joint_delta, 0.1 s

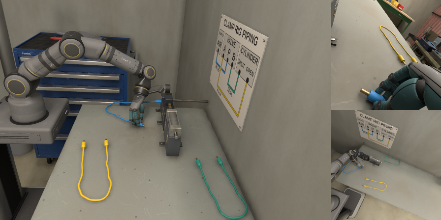R joints 2 46 12 74 -43 89 151, 525 -73 17, 13 -17 -98, -61 -79 6, 9, tips 12 26 105, 21 47 106, 5 48 105. Torso joints 488. Base. Camera 514 -951 571, 12 87 -48, 99 -9 9

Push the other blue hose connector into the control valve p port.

R507418512581462448441491t502516495i498492497m500494497 B500500500
